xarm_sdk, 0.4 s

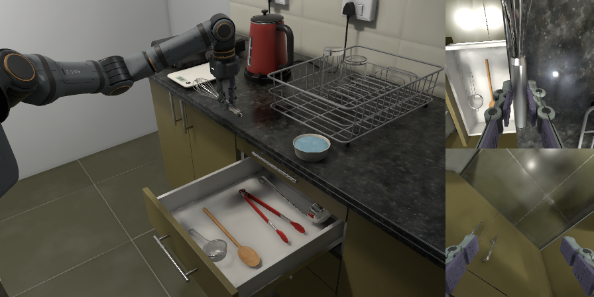R 641 -215 252, 0 0 -100, 0 100 0, 106. L 446 632 338, 1 2 -100, 74 67 2, 19. Camera 666 -417 837, -19 83 -53, 98 19 -7
right.set_servo_cartesian([640.8, -215.5, 251.9, -179.9, -0.1, 180.0])
right.set_gripper_position(850)
left.set_servo_cartesian([446.2, 632.4, 338.0, 178.8, -0.4, 132.3])
left.set_gripper_position(152)

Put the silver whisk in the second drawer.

right.set_servo_cartesian([640.5, -215.8, 252.1, -179.9, -0.1, 180.0])
left.set_servo_cartesian([456.5, 575.8, 370.6, 173.4, -1.8, 131.8])
left.set_gripper_position(0)
